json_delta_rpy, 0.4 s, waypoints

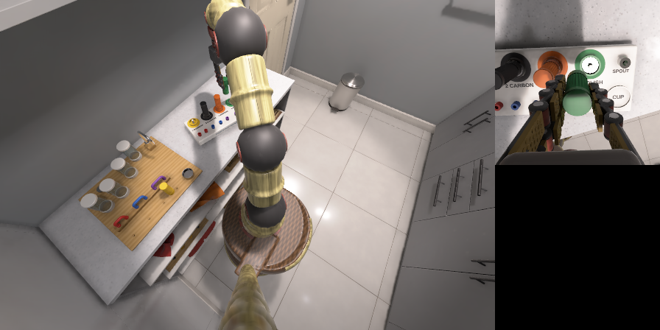R 541 -451 194, 0 0 -100, -32 -95 0, 30. Base. Camera 12 133 795, 25 -37 -89, -83 -55 0

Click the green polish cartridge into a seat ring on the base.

{"arm": {"position": {"x": -7.0, "y": -30.7, "z": -50.5}, "rotation": {"roll": -0.3, "pitch": 0.3, "yaw": -0.6}, "grip": 0.17}, "base": {"forward": 0.0, "left": -0.6, "turn_left": 0.0}}
